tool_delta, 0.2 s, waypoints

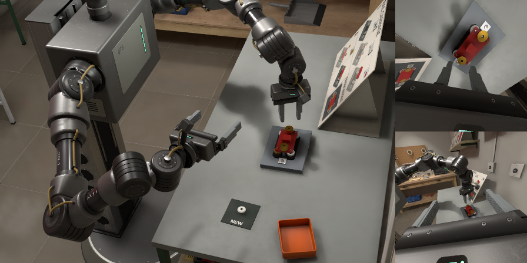R -49 921 1026, 57 7 82, 82 -12 -56, 110. L 166 1156 1285, 0 100 0, -99 0 -12, 40. Base. Camera 1268, -7 68 73, 99 10 0

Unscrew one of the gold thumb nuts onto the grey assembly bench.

R500500501 L499501514500500500493 B501500500
